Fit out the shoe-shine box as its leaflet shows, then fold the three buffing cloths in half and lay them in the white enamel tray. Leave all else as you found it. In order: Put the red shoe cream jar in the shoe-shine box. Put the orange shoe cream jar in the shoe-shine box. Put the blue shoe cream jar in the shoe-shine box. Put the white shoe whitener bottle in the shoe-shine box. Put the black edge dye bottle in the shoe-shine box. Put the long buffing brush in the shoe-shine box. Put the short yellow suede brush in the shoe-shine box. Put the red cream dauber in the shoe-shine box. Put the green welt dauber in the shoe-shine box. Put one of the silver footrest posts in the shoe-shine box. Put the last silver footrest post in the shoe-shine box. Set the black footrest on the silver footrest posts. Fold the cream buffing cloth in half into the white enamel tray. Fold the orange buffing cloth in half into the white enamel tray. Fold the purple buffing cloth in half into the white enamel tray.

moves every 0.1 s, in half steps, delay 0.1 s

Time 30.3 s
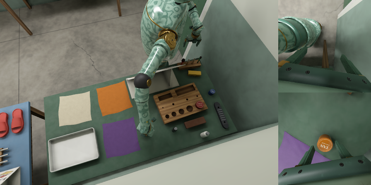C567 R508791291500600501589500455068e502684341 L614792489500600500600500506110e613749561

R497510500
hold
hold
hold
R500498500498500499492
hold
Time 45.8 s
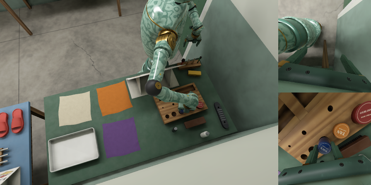C567 R578782330500600500599500488041e517690335 L614792489500600500600500506110e613749561

R500510500
R500510500
R500510500
R500510500
R499512502
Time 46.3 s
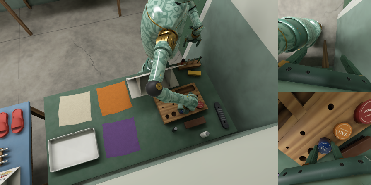C567 R578785330500600500599500488041e517691335 L614792489500600500600500506110e613749561

R499512502
R500510500
R500510500
R500510500
R499510502
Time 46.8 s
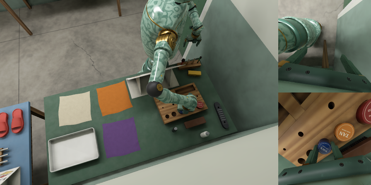C567 R578788330500600500599500488041e518693335 L614792489500600500600500506110e613749561

R499506502
hold
hold
R500500500500500500500
hold
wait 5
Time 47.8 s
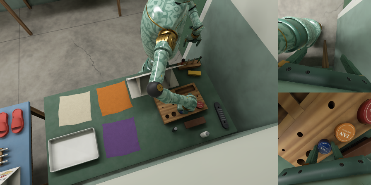C567 R578788330500600499599500488041e519693335 L614792489500600500600500506110e613749561

hold
R500500500500500500510
hold
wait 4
R499494502
R499478502
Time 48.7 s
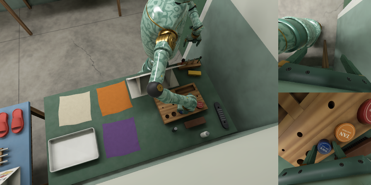C567 R579789330500600499599500488051e519693335 L614792489500600500600500506110e613749561

R500460500
R505442494500498500500
R515436484497492500505
R534456466490484500500
R550480448486476499504
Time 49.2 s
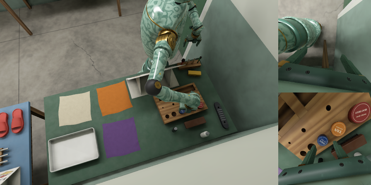C567 R580776328500600498600500491056e516689335 L614792489500600500600500506110e613749561

R560492438483472499500
R563494435481470498504
R562494436481470498500
R562494436478470499500
R562498432481472498500
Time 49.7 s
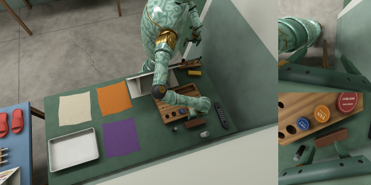C567 R596774312504599483599499517064e525698334 L614792489500600500600500506110e613749561

R562504429484476498500
R560508425487478497500
R559510427488480496503
R546510440491486495500
R532506459492490497500
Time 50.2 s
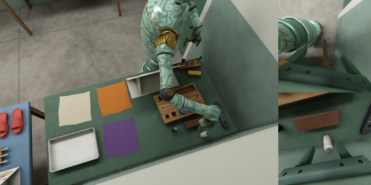C567 R612776294510596474593500536067e539708334 L614792489500600500600500506110e613749561

R516502479
hold
hold
hold
hold
R500508497500500500497
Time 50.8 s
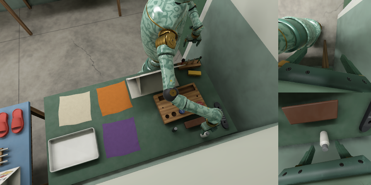C567 R615776291512595472592500539067e544711335 L614792489500600500600500506110e613749561

R500518493498500499493
R503530487
R504536485498500499495
R505538486
R505538486500500500497
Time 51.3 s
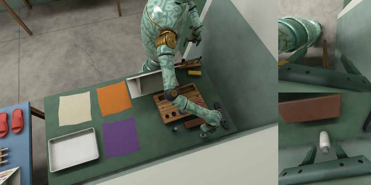C567 R615782288512595471592500539055e546714336 L614792489500600500600500506110e613749561

R503530490
R502520494
R500510497
hold
hold
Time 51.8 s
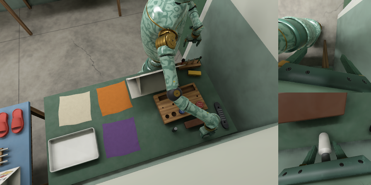C567 R616789286512595472592500539052e550717338 L614792489500600500600500506110e613749561

R500498500498500499493
hold
R500498500500500500500
R500498500500500500493
hold
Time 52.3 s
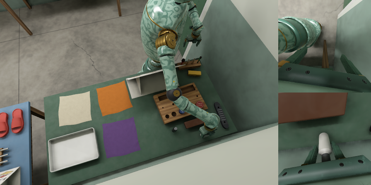C567 R616789286512595471592500539045e550717338 L614792489500600500600500506110e613749561

R500500500500500500493
hold
hold
hold
R499500502500500500493
R499500502500500500504
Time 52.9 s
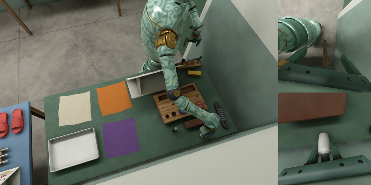C567 R616789286512595471592500539035e550717338 L614792489500600500600500506110e613749561

hold
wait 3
R499478502
R496454505
R491428508
R483422515500502500500
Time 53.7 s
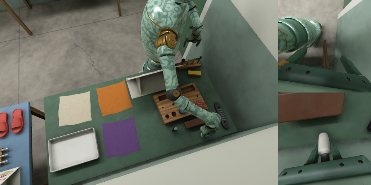C567 R616785286512595471592500539035e548715337 L614792489500600500600500506110e613749561

R459442527502508501500
R434472540502516501500
R418490548503520500500
R413496551503520500500
R411496553502520501500
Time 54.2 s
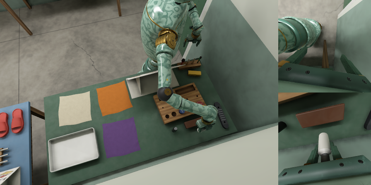C567 R604773294510595470595500530035e532704334 L614792489500600500600500506110e613749561

R411498553502520501500
R413496551502520501500
R411496553503520500500
R415498555503520500500
R418500561502522501500
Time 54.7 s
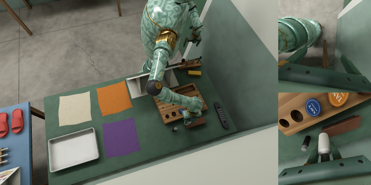C567 R581773307504595469599500514035e516687335 L614792489500600500600500506110e613749561

R426502567502522501500
R436504570500520500500e472466516
R457514553500512500500
R477520530502506501500
R492518514502502501500
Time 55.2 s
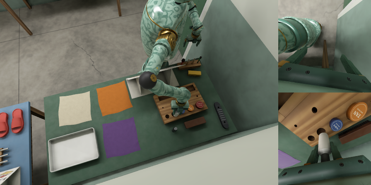C567 R564774322500595468600499497035e508676339 L614792489500600500600500506110e613749561

R498506506
hold
hold
hold
hold
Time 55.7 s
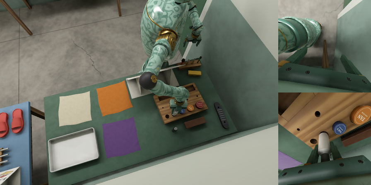C567 R563776324499595469600500497035e509677339 L614792489500600500600500506110e613749561

R498502499
R500506497
R502508497
R502510497
R501510498
R500510500
